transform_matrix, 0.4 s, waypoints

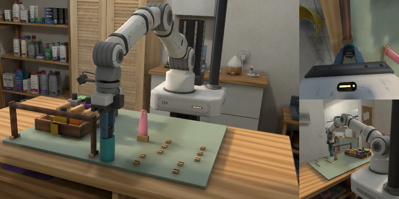R 769 -50 102, 0 0 -100, -100 1 0, 31. Base. Camera 1525 320 440, -92 -30 -27, -32 95 5
matrix: -0.005 -1.000 0.000 0.769 -1.000 0.005 -0.001 -0.050 0.001 0.000 -1.000 0.102; gripper: 0.031
base: 0.000 0.000 0.000

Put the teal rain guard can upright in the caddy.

matrix: 0.004 -1.000 0.001 0.764 -1.000 -0.004 -0.001 -0.064 0.001 -0.001 -1.000 0.236; gripper: 0.027
